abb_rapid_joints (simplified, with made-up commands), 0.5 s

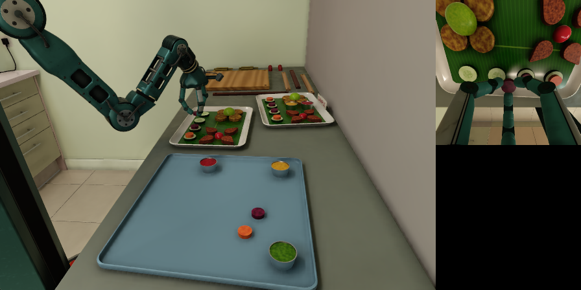R joints -14 25 112 13 -99 166, 506 133 62, -1 -1 -100, -82 -57 1, 24, tips 0 -19 152, 18 10 152, -18 10 152. Torso joints 585. Base. Camera 287 -838 427, 25 85 -46, 95 -32 -6
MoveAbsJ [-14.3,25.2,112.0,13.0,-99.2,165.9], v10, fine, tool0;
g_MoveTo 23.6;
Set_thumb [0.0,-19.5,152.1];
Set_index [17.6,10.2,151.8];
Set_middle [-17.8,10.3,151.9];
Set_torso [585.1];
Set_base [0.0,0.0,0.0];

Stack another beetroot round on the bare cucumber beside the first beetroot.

MoveAbsJ [-16.7,26.4,106.4,13.4,-94.4,164.3], v80, fine, tool0;
g_MoveTo 9.0;
Set_thumb [0.0,-14.8,150.1];
Set_index [11.5,6.7,148.9];
Set_middle [-11.6,6.8,149.0];
